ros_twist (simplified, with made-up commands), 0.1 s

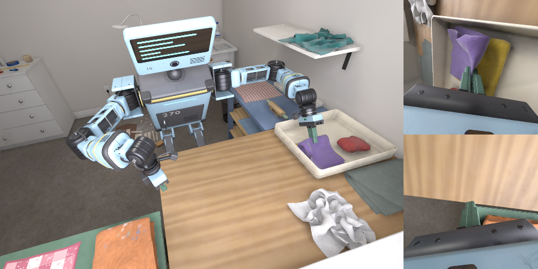R 568 -149 870, -5 13 -99, 94 35 0, 0. L 485 566 823, 59 0 -80, -80 1 -59, 4. Base. Camera 1067 -75 1488, -77 14 -63, 25 96 -8

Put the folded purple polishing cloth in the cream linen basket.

right_twist: {linear: {x: 0.000, y: 0.000, z: 0.000}, angular: {x: 0.00, y: 0.00, z: 0.00}}
right_gripper: {position: 0.000}
left_twist: {linear: {x: -0.078, y: -0.002, z: -0.064}, angular: {x: -0.06, y: 0.31, z: 0.08}}
left_gripper: {position: 0.000}
cmd_vel: {linear: {x: 0.000, y: 0.000}, angular: {z: 0.00}}
